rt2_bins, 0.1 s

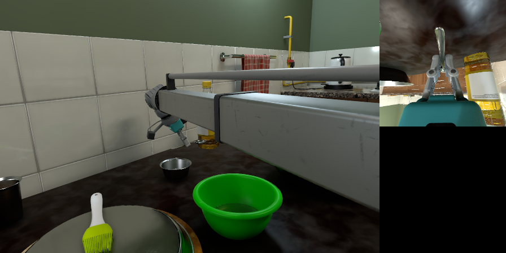R 404 -1035 828, -44 -16 -88, 35 -94 0, 5. Camera 393 -200 1076, -1 -98 -22, -100 2 -5

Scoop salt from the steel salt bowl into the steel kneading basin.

0 129 128 136 128 128 128 255
